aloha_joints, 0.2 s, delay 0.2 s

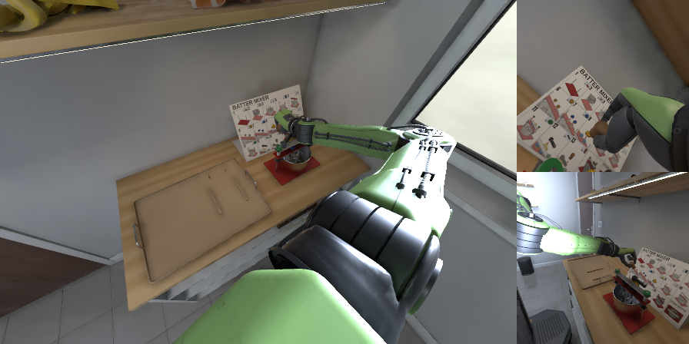R joints -20 78 103 -34 72, 518 -529 235, 42 -32 -85, 87 -14 48, 12, tips 15 28 124, 15 65 125, 7 45 63, -10 43 56. Torso joints 778. Base. Head -41 53. Camera 106 -49 725, 46 -40 -80, -65 -76 0
[-0.348, 1.358, 1.804, -0.588, 1.256, 0.13, 0.015, 0.028, 0.124, 0.015, 0.065, 0.125, 0.007, 0.045, 0.063, -0.010, 0.043, 0.056, 0.778, 0.000, 0.000, 0.000, -0.713, 0.919]

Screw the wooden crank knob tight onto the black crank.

[-0.461, 1.518, 1.574, -0.146, 1.361, 0.00, 0.016, 0.042, 0.120, 0.017, 0.052, 0.121, 0.007, 0.044, 0.063, -0.010, 0.043, 0.056, 0.778, 0.000, 0.000, 0.000, -0.711, 0.919]
